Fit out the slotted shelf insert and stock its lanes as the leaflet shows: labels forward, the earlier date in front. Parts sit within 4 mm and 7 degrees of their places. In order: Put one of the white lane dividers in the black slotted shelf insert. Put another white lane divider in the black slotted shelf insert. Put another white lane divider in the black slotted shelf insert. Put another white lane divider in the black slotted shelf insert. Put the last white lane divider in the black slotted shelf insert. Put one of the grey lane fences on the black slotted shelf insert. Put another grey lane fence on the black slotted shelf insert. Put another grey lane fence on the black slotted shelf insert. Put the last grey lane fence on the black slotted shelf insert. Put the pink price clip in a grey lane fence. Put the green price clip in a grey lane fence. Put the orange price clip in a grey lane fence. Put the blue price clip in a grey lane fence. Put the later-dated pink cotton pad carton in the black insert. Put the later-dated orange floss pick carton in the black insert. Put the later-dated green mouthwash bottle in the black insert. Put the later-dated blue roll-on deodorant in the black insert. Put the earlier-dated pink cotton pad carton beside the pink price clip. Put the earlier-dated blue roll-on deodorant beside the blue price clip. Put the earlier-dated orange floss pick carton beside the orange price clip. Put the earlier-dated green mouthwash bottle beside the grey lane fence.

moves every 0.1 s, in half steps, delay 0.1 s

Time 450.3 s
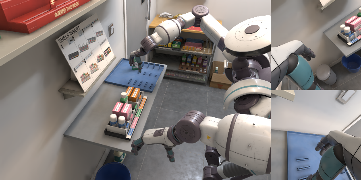C538 R502704582500600500441500581081t522508654i529612655m506606655e615624619 L521682375500600501594500467119t522514652i530370654m506370654e642607307

R504492585499464502500t500503500i500495500m500496500e574538537
R501492586499466502500t500506500i500495500m500495500e569526529
R503492587499466502500t500503500i500495500m500496500
R501490586499466502500t500505500m500495500
R501490588498464501500i501495500m500496500
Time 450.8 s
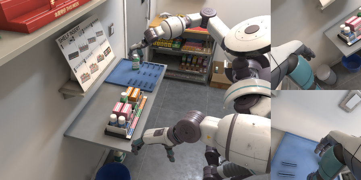C538 R502702603500600501419499559065t522514654i529600655m506599655e632630627 L521681375500600501594500467119t522514652i530370654m506370654e642607307

R498490589498464501500t500507500i501495500m500495500e540516512
R498490589498464501500t500504500i500495500
R499488587499466502500t500506500i500495500m500495500
R499490587499466502500i500495500
R498500577499470502500t499504500i500495500m500496500
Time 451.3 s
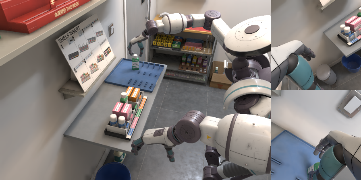C538 R502699625500600500405500531052t522520654i530593655m506592655e641635630 L521681375500600501594500467119t522514652i530370654m506370654e642607307

R497516558500478500500t499505500m500498500
R498524533500486500500t500502500i500499500
R498514514t501506499i500496499m500498499
Rt500502500i499500500m499500500
Rt500501500i500501500
